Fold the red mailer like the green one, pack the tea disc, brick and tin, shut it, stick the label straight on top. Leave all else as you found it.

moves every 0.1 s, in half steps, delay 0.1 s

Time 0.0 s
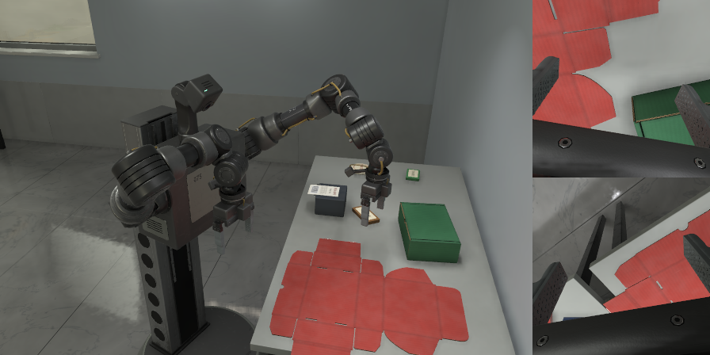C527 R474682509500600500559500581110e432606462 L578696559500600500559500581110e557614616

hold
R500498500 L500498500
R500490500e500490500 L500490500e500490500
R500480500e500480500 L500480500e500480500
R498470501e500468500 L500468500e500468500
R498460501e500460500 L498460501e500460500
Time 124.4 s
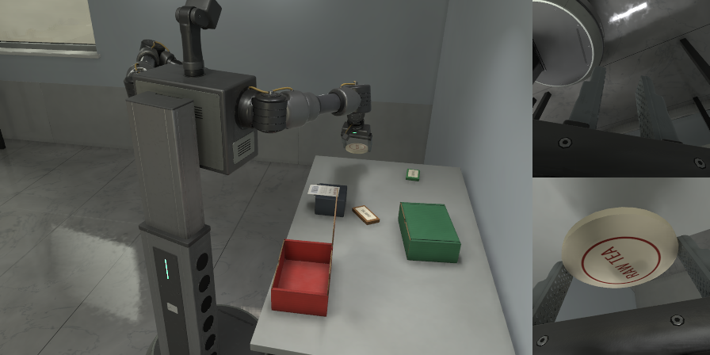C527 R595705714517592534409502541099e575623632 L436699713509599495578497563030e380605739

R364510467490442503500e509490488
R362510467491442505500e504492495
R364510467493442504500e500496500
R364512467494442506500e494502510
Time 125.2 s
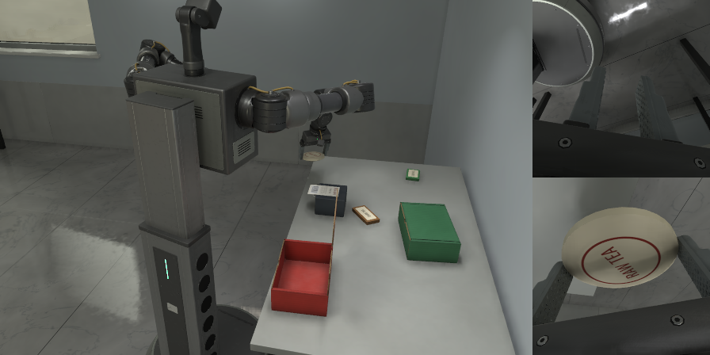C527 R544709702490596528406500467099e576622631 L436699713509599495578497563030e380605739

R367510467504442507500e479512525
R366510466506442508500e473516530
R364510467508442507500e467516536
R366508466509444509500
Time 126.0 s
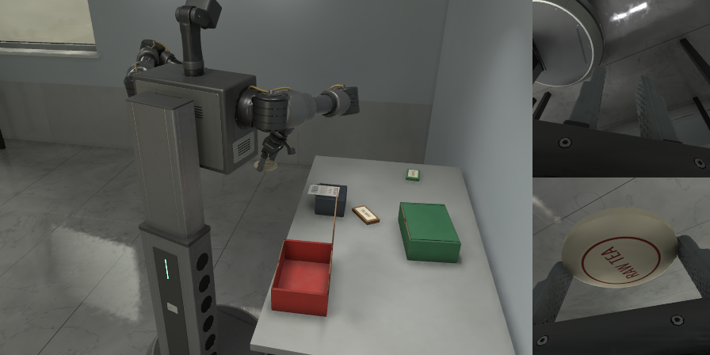C527 R494713690465592519452500412099e566628642 L436699713509599495578497563030e380605739

hold
R503500501
R503496501 L499496498
R500482500e500480500 L497482499e500484500
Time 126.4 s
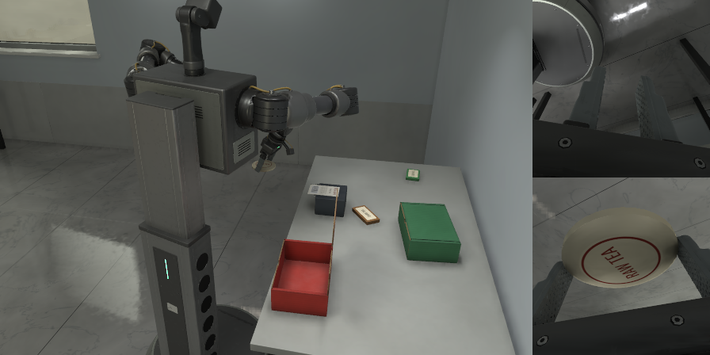C527 R494713689464591519453500412099e566629642 L437699713509599495578497563030e380605739

R500464500e500460500 L500464500e500466500
R500448500e498446501 L500450500e500452500
R501448497e500448500 L499448498e500450500
R500452500e500454500 L499454498e500454500
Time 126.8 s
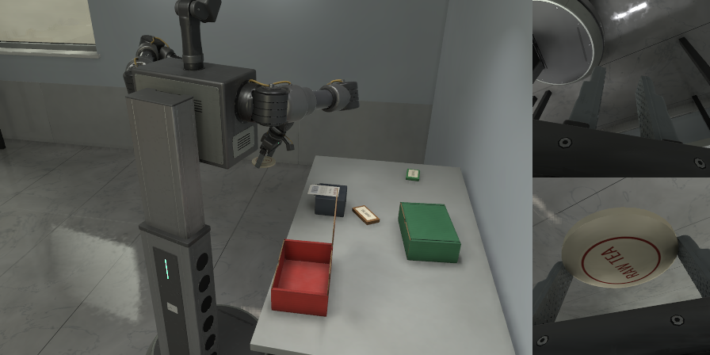C527 R494707690464591519453500412099e566623642 L436693713509599495578497563030e380599739

R500468500e500468500 L500468500e500468500
hold
hold
hold
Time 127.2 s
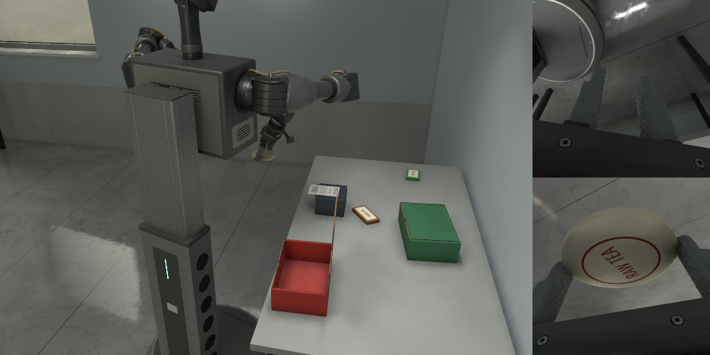C527 R494700689464591519453500412099e566616642 L436686713509599495578497563030e380593739

hold
hold
hold
B495500500
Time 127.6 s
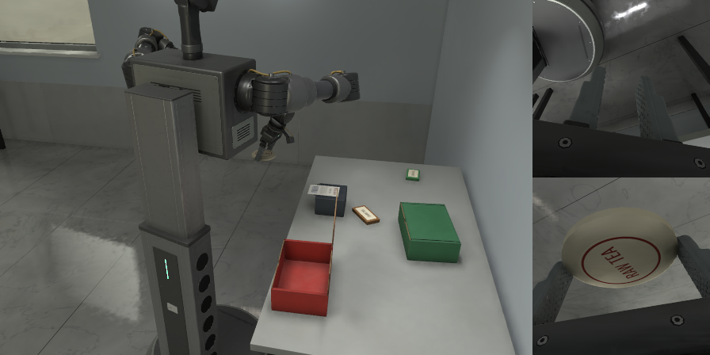C527 R494700689464591519453500412099e566616642 L436686713509599495578497563030e380593739

B483500500
B469500497
B456501491
B447501490
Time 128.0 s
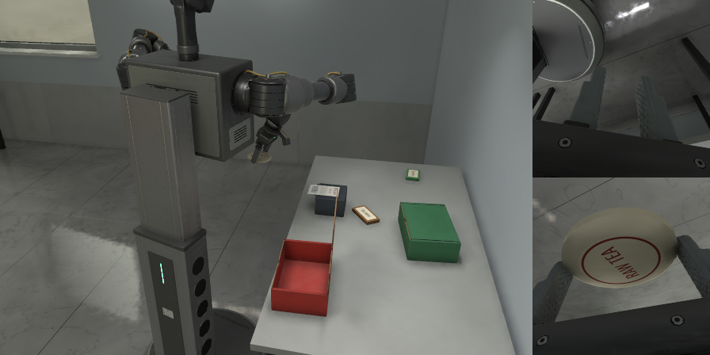C527 R488701684463591518455499411099e561616639 L430687707508599494577497564030e374593732

B440502491
B438502493
B439502494
B445502497
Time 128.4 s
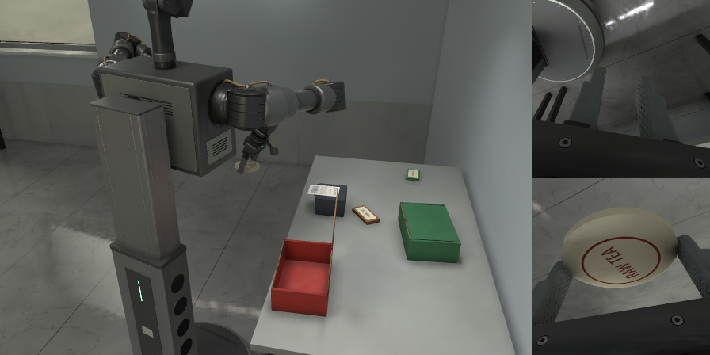C527 R476700660464591519453500411099e549616616 L418686683509599495577497563030e363593712

B453502497
B464502499
B477502500
B490502501
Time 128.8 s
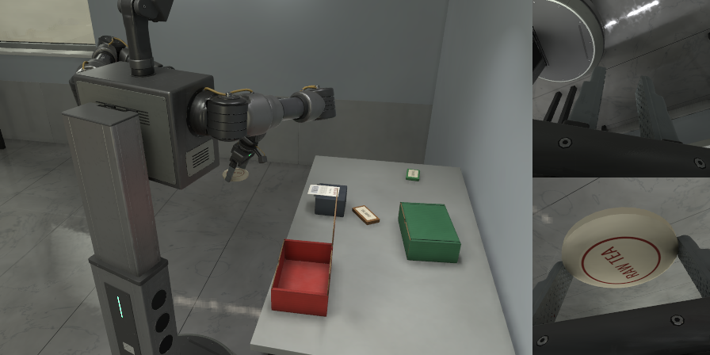C527 R466700644464591519453500412099e539616598 L409686667509599495578496563030e353593696

B499502498
B501502490
B501502480
B500502471
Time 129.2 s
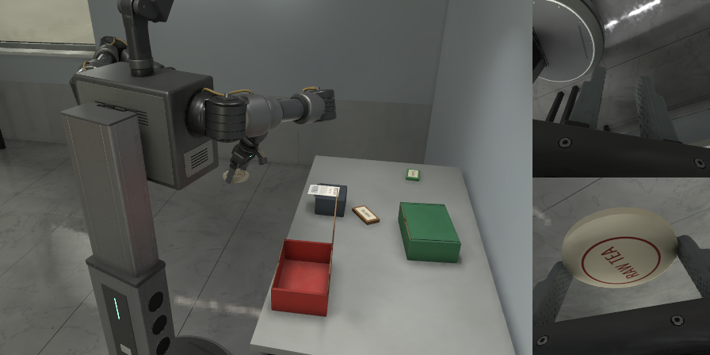C527 R468701643464591519451499413099e538616594 L411687668509599494579497561030e354593694

B500502462
R503498496 L503498496 B499502454
R504500498500502500500 B500502447
L503500501 B500502441
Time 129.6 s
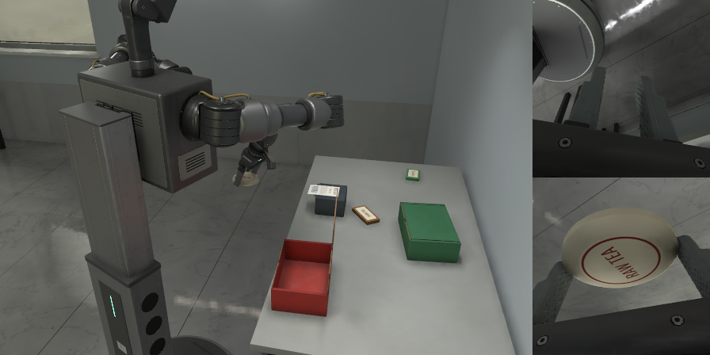C527 R478700634467591524441500419099e542616580 L425686665508599493586497551030e369593699

L502500499 B500502435
B500502429
R501498497 B501502425
B501502423
